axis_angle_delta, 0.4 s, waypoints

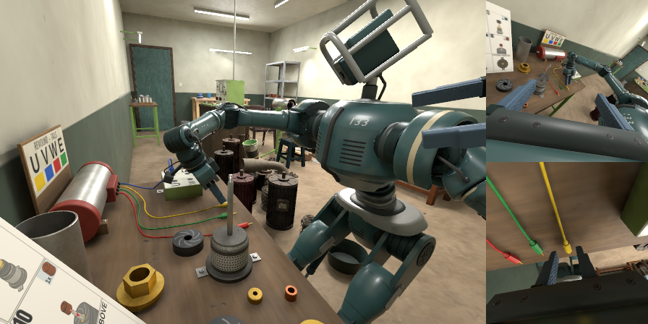R 445 -106 41, -51 -2 -86, 4 -100 0, 34. L 291 304 322, 55 -79 -27, -72 -62 33, 110. Base. Camera 630 485 348, -38 -87 -31, -92 39 3

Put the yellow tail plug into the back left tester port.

right position: -1.4 -0.1 -2.2; rotation: -0.03 0.01 -1.00 0.8; gripper: 2.6
left position: 0.0 0.0 0.0
